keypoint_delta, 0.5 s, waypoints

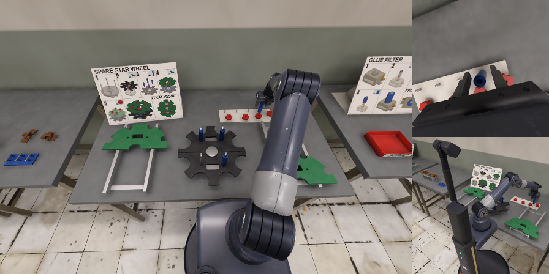R 325 675 713, -1 94 34, 100 0 3, 46. Base. Head -3 54. Camera 735, 0 81 58, 100 0 0

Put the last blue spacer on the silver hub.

R500500500546500502454499499 B500500500 E498499
